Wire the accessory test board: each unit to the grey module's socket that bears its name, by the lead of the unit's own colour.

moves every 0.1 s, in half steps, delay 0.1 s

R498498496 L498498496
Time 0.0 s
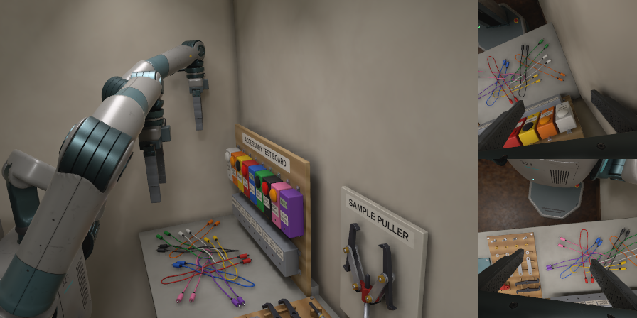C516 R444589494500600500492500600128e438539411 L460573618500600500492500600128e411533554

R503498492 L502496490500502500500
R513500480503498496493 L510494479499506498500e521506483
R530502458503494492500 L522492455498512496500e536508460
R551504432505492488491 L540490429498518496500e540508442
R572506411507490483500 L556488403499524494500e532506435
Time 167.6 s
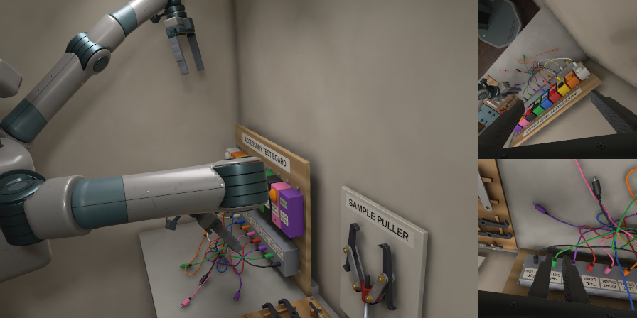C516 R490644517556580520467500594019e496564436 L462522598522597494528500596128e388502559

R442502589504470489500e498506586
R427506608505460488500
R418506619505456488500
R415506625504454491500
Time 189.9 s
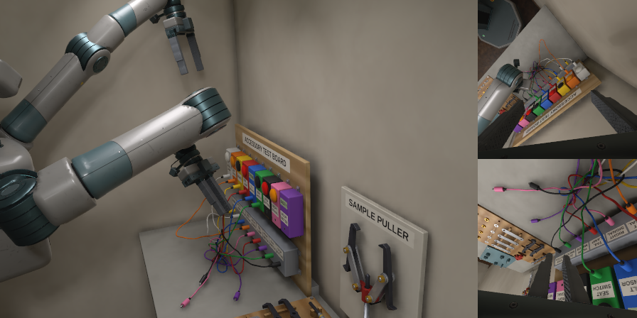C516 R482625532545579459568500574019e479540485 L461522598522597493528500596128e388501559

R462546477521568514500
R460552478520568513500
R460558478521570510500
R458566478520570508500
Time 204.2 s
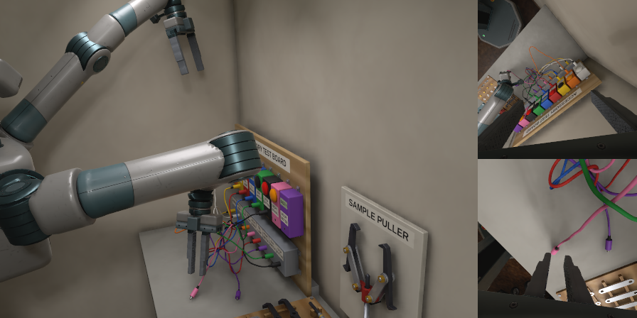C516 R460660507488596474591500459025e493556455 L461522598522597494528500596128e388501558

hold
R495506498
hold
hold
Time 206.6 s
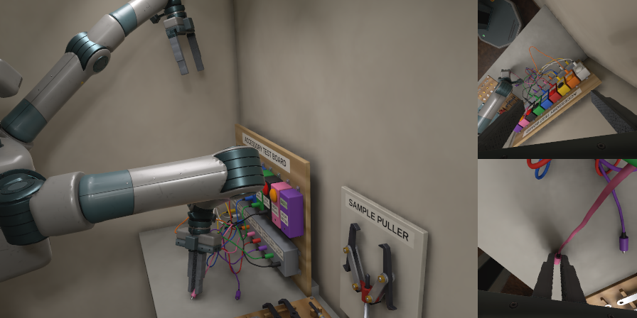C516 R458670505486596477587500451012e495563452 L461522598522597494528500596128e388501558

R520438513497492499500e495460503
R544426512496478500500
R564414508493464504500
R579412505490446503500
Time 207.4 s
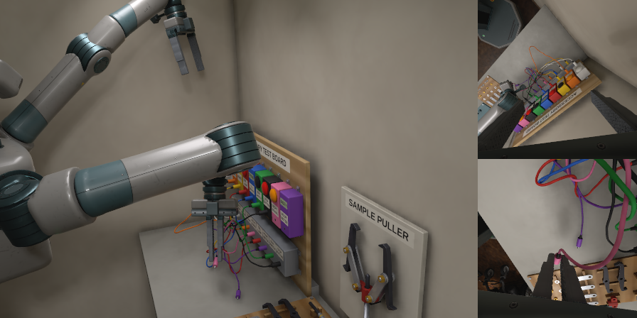C516 R478646507500593464600500499012e492550454 L462522598522597494528500596128e388502559

R552450501485424496500
R547454501485424496500
R546456502486426494500
R544460503486426494500
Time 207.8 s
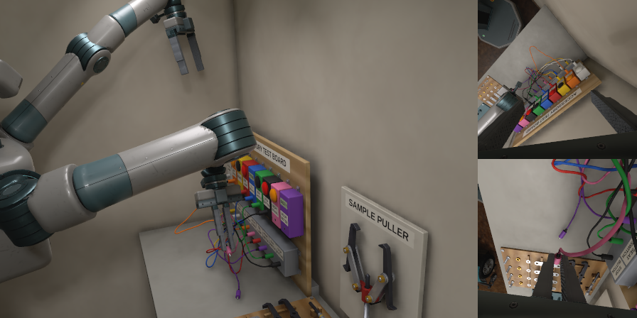C516 R485639507516590460593500537012e491546457 L461522598522597494528500596128e388501559

R544462503487426491500
R541464506488424490500e492470493
R539464507489424487500e493468486
R538464508491424487500e495470476
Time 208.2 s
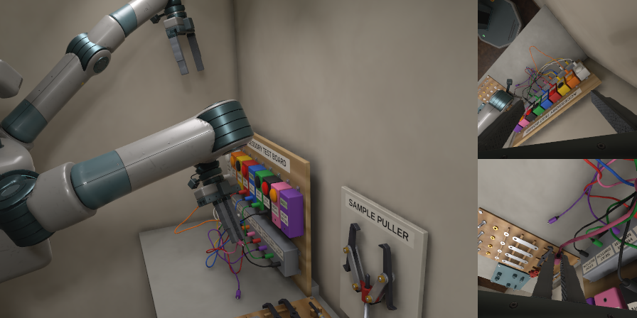C516 R494633508539586467565500576012e489539456 L461522598522597493528500596128e388501559

R536466509491426487500e499476462
R534468510494426487500e499480453
R532468511496426487500
R531468513497426486500
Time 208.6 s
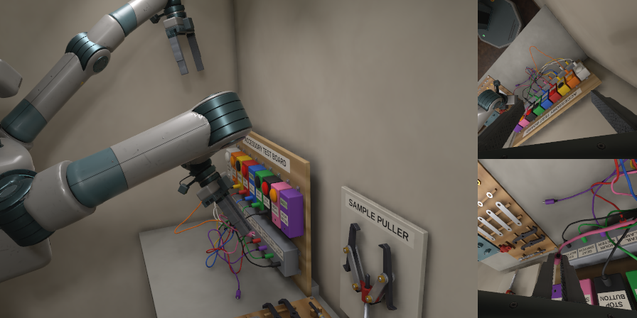C516 R500628510556581485526500597012e488535448 L461522598522597493528500596128e388501558

R529470514497426486500e508508413
R530472516499428485500e513528400
R532476515500434487500
R531482513501448488500
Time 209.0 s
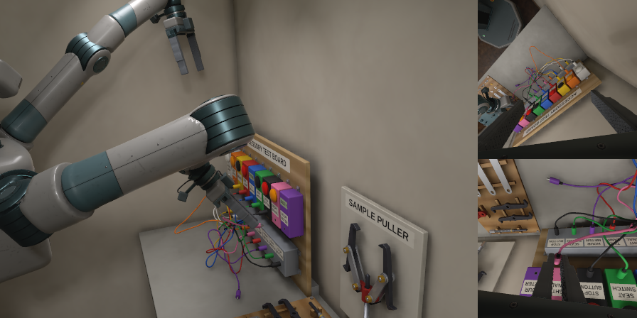C516 R506623512564576510484500599012e490537432 L461522598522597494528500596128e388501559

R529488513503464492500
R516494510502480495500
R507496505
hold
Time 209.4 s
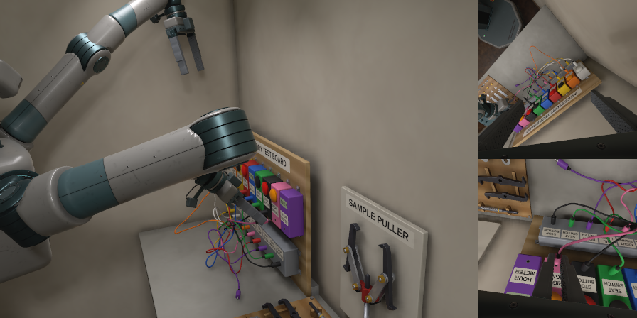C516 R510622514564574521468500595012e490540425 L461522598522597494528500596128e388501559

hold
hold
hold
R500500500500494500500
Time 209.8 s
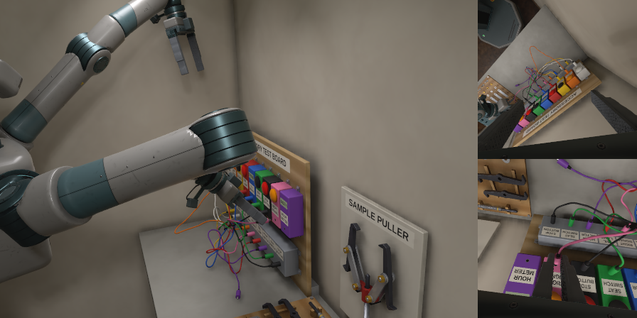C516 R510622514564574522468500595012e490540424 L461522598522597494528500596128e388501559

R503502501500490500500e504524482
R506504504500490500500e507532479
R506502504e508532485
R512498505
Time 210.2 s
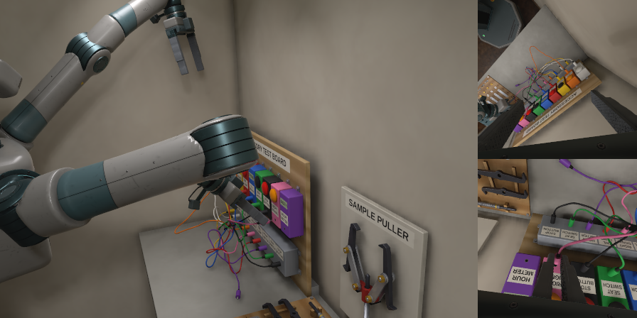C516 R511623514563574524464500593012e491543421 L461522598522597494528500596128e388501559

R514498506
R518496509
R520498508
R521496507
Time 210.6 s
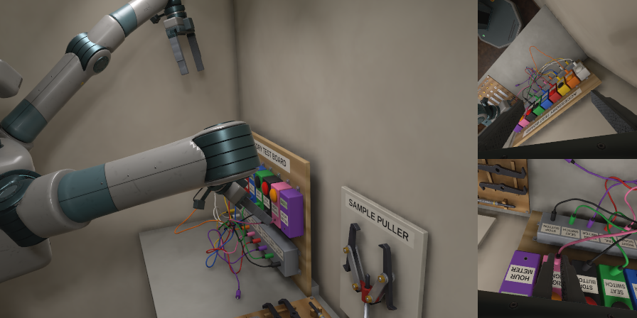C516 R514623515563574524464500593012e491545421 L461522598522597493528500596128e388501559

R522498509
R521498507
R514498506
R504498503
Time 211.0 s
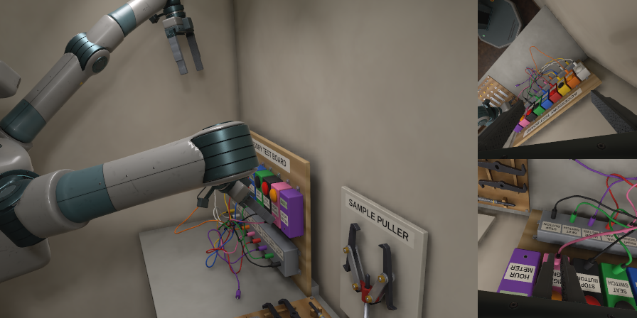C516 R516623515562575524464500593012e491545421 L461522598522597494528500596128e388502559

R496498500
R493498499
hold
hold
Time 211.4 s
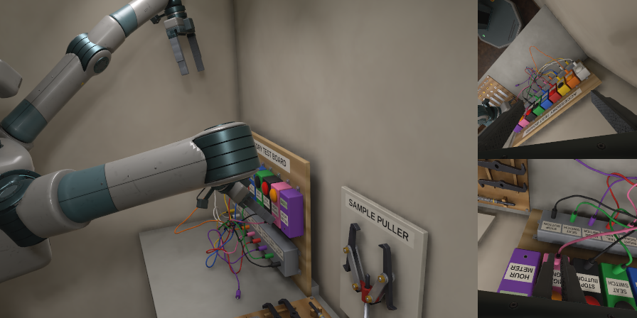C516 R516623515563574524464500593012e491545421 L462522598522597493528500596128e388502559

hold
hold
hold
R496496500500500500510
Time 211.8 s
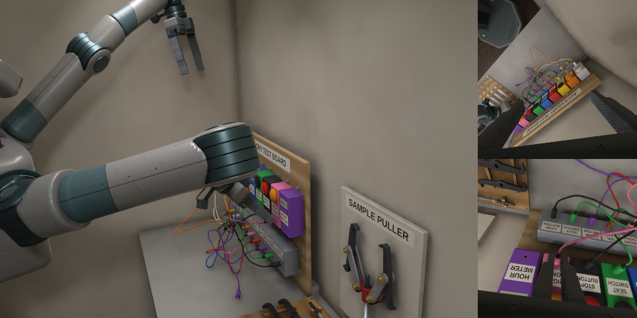C516 R516623515563574525464500593012e491545421 L462522598522597494528500596128e388501559

R496496500500500500507
hold
hold
R493494499
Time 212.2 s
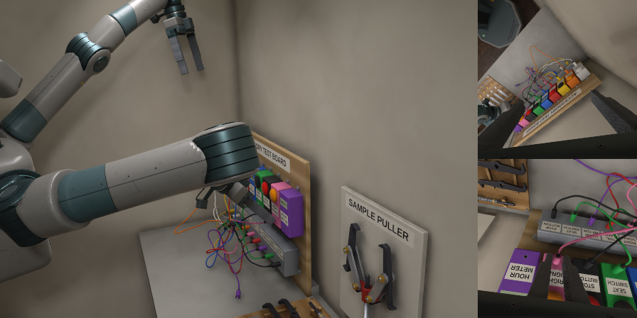C516 R516623515563574525464500593019e491545421 L461522598522597494528500596128e388501559

R485484496
R469470491499502503489
R450454485497506504500
R431448478496518506500
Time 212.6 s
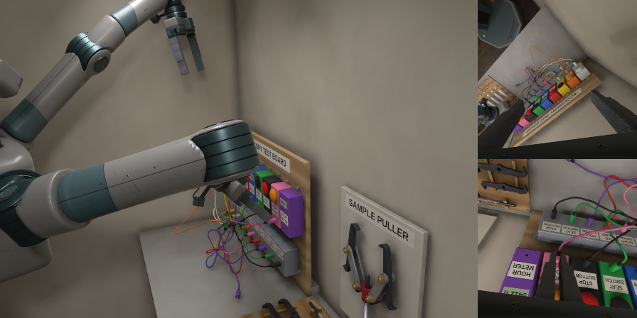C516 R513620514563574524464500593007e491544420 L462522598522597494528500596128e388501559

R412450472496536511500e487442554
R407462475496552513500
R413480478497564513500
R427502487498570510500
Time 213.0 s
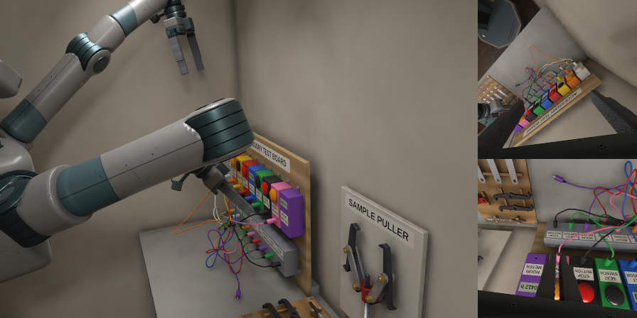C516 R498613510561579507489500599007e488534431 L461522598522597494528500596128e388502559

R444518490499568507500
R457540495500568504500e498510613
R470562497499570503500e500528612
R480588501500572500500
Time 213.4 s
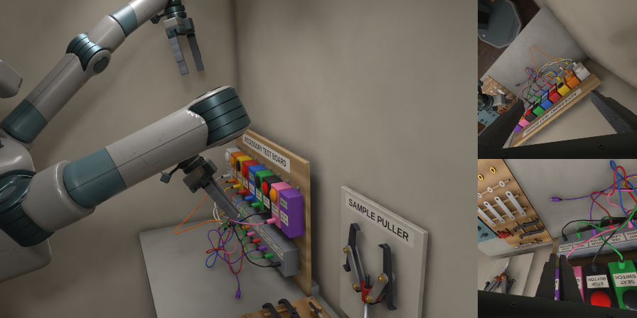C516 R491617509557581486524500597007e488533444 L461522598522597493528500596128e388502559

R494612505499574498500
R500624509504574503500
R502628513509572509500
R497626508513570513500
